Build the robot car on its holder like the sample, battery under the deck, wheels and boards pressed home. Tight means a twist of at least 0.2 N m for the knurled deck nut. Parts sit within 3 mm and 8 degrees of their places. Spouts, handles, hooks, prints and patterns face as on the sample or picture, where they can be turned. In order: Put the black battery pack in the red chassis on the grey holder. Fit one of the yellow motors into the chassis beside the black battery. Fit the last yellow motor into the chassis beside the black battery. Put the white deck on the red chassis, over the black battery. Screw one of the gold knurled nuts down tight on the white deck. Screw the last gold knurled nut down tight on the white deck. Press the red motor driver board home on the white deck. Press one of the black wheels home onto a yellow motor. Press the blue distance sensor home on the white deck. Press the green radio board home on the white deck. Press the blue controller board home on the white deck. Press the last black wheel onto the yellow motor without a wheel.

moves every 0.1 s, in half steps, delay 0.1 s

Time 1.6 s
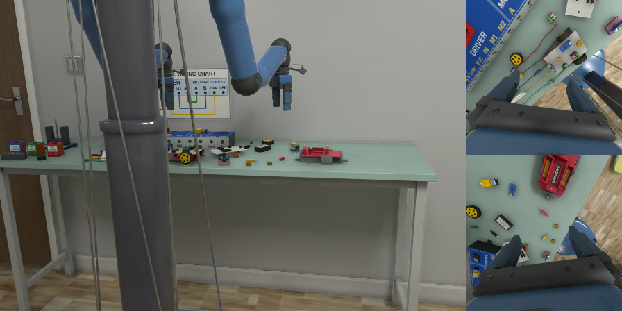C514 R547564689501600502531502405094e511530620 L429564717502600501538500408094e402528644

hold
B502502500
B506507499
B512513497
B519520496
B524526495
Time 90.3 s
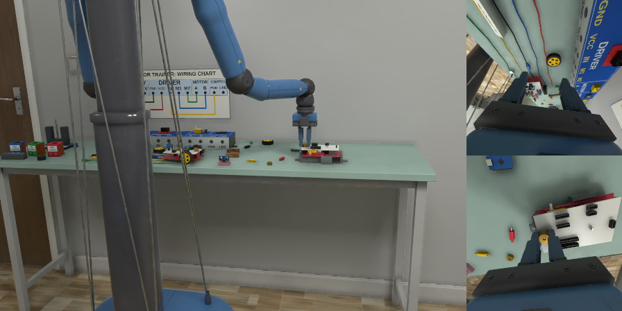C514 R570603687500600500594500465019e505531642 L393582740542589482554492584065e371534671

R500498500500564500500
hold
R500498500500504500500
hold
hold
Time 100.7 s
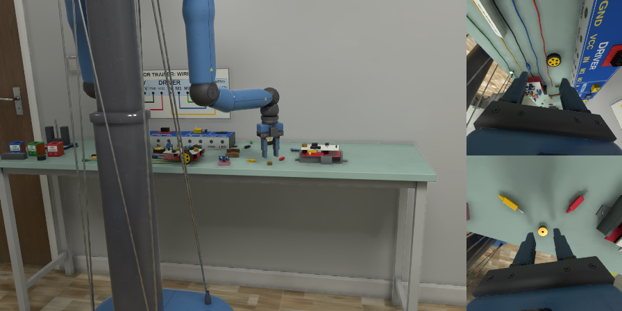C514 R534610674500600500594500533038e476538621 L393582740542589482554491584065e371534671

R498502500500416500500
R500500500500400500500
R500500500500396500500
R500500500500396500500
R500498500500396500500
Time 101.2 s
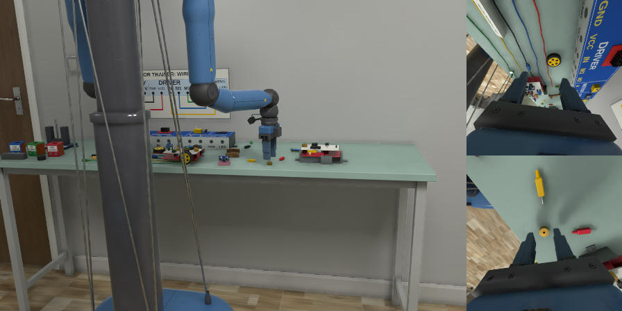C514 R533611674500600500541500591038e475538620 L393582740542589482554491584065e371534671

R500498500500396500500
R500500500500396500500
R500500500500396500500
R500500500500396500500
R500498500500396500500
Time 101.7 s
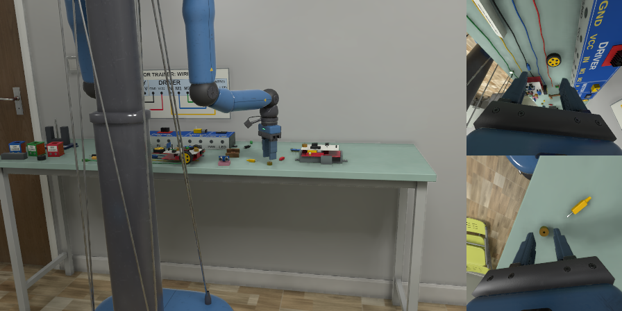C514 R533611674500600500446500584038e475538620 L393582740542589482554491584065e371534671

R500498500500396500500
R500500500500396500500
R500500498500396500500
R500500498500396500500
R500500500500394500500
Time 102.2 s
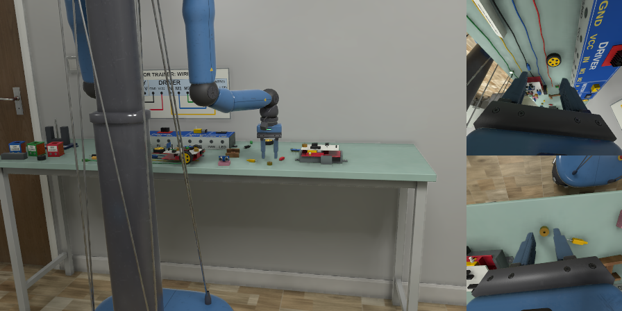C514 R533610674500600500400500502038e475538620 L393582740542589482554491584065e371534671

R500500500500396500500
R500498500500396500500
R500500500500396500500
R500500500502400500500
R500500500502420500500
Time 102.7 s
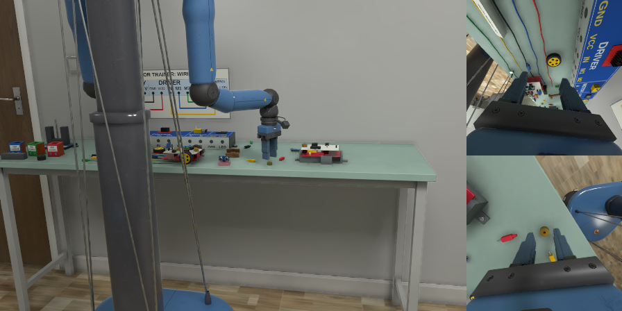C514 R533611674500600500444500417038e476538621 L393582740542589482554491584065e371534671

R500500500500444500500
R500500500500468500500
R500498500500484500500
hold
hold
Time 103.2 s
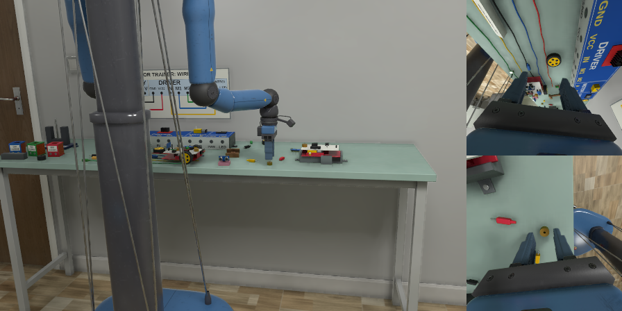C514 R533610674500600500479500402038e475538620 L393582740542589482554491584065e371534671

hold
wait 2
R500508498
R500516498
R500520500
R500520500
